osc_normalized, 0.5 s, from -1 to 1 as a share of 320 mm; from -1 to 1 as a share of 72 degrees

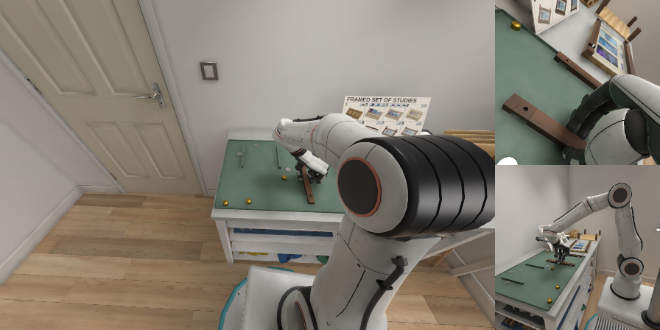R 550 -29 27, 0 -1 -100, 10 -99 0, 20, tips 22 46 176, 34 88 178, 9 87 178, -14 57 91, -30 56 82. Base. Camera 22 168 609, 70 10 -71, 15 -99 0

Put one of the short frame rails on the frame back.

[0.002, -0.002, 0.042, 0.000, 0.000, 0.000, 0.93, 0.004, 0.029, -0.015, -0.002, -0.016, -0.006, -0.001, -0.016, -0.010, 0.001, 0.004, -0.020, -0.002, 0.005, -0.017, 0.000, 0.000, 0.000]
